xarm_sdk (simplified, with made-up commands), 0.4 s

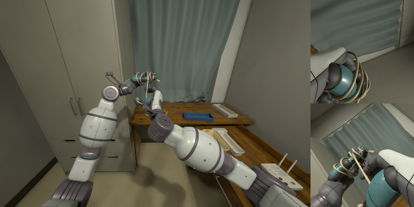R 743 71 589, 70 71 -1, 64 -63 44, 73, tips 19 5 151, 30 98 154, 6 98 154. L 788 11 684, -8 -96 25, -100 8 -1, 0, tips 14 -49 153, 30 -59 154, 7 -62 155. Base. Head 0 23. Camera 179 0 769, 92 0 -39, 0 -100 0
right.set_servo_cartesian([743.5, 70.9, 588.7, 91.4, -64.1, 134.1])
right.set_gripper_position(519)
right.move_thumb(19.1, 5.0, 150.6)
right.move_index(29.9, 98.0, 154.5)
right.move_middle(5.8, 98.2, 154.5)
left.set_servo_cartesian([787.7, 10.9, 683.6, -2.5, -75.2, 87.8])
left.set_gripper_position(0)
left.move_thumb(13.9, -48.7, 153.5)
left.move_index(29.6, -59.3, 153.8)
left.move_middle(6.6, -61.8, 154.6)
base.move(0.0, 0.0, 0.0)
head.move(-0.1, 22.8)

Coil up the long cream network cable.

right.set_servo_cartesian([756.7, 67.8, 583.3, 112.0, -59.5, 118.5])
right.set_gripper_position(472)
right.move_thumb(19.9, 13.2, 150.9)
right.move_index(29.9, 98.3, 154.5)
right.move_middle(5.9, 98.8, 154.4)
left.set_servo_cartesian([787.7, 10.4, 686.0, -0.5, -75.8, 85.4])
left.move_thumb(24.5, -82.1, 140.3)
left.move_index(28.5, -41.3, 145.0)
left.move_middle(6.9, -53.1, 149.5)
